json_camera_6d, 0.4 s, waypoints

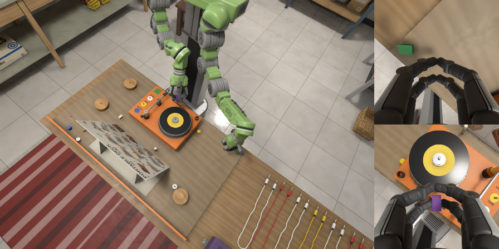R -52 -141 1101, -8 77 63, -100 -3 -9, 0, tips 18 -8 142, 18 3 140, -18 14 145, -18 -14 145. L 233 124 1120, -10 43 90, -97 15 -18, 0, tips 18 7 146, 18 -6 146, -18 -6 146, -18 7 146. Base. Camera 1114, 10 -43 -90
{"right": {"position": [-0.052, -0.141, 1.101], "rotation": [0.054, 0.639, -0.767, -0.995, -0.030, -0.095], "gripper": 0.000, "thumb": [0.018, -0.008, 0.142], "index": [0.018, 0.003, 0.140], "middle": [-0.018, 0.014, 0.145], "ring": [-0.018, -0.014, 0.145]}, "left": {"position": [0.233, 0.124, 1.120], "rotation": [0.213, 0.890, -0.403, -0.972, 0.152, -0.178], "gripper": 0.000, "thumb": [0.018, 0.007, 0.146], "index": [0.018, -0.006, 0.146], "middle": [-0.018, -0.006, 0.146], "ring": [-0.018, 0.007, 0.146]}, "base": [0.000, 0.000, 0.000]}

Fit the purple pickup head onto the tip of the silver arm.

{"right": {"position": [-0.051, -0.140, 1.101], "rotation": [0.054, 0.640, -0.767, -0.995, -0.030, -0.095], "gripper": 0.014, "thumb": [0.018, -0.016, 0.145], "index": [0.018, 0.014, 0.145], "middle": [-0.018, 0.013, 0.145], "ring": [-0.018, -0.013, 0.145]}, "left": {"position": [0.234, 0.124, 1.120], "rotation": [0.213, 0.890, -0.402, -0.972, 0.152, -0.178], "gripper": 0.001, "thumb": [0.018, 0.004, 0.145], "index": [0.018, -0.003, 0.145], "middle": [-0.018, -0.003, 0.144], "ring": [-0.018, 0.003, 0.144]}, "base": [-0.008, 0.010, -0.041]}
